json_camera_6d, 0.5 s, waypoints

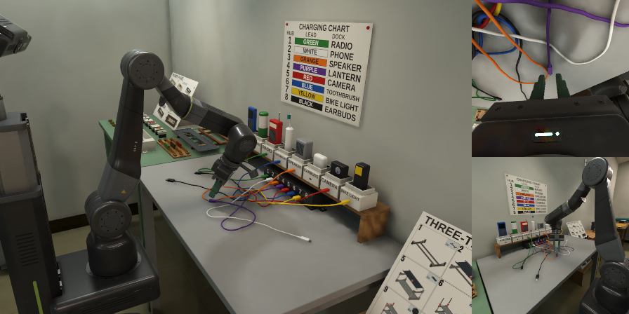R -75 121 1280, -43 79 44, -30 34 -89, 22. Base. Camera 610, 1 -93 -36
{"arm": {"position": [-0.075, 0.121, 1.280], "rotation": [0.851, 0.517, -0.093, -0.301, 0.335, -0.893], "gripper": 0.022}, "base": [0.000, 0.000, 0.000]}

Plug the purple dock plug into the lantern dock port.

{"arm": {"position": [-0.075, 0.140, 1.288], "rotation": [0.849, 0.514, -0.126, -0.331, 0.330, -0.884], "gripper": 0.022}, "base": [0.000, 0.000, 0.000]}
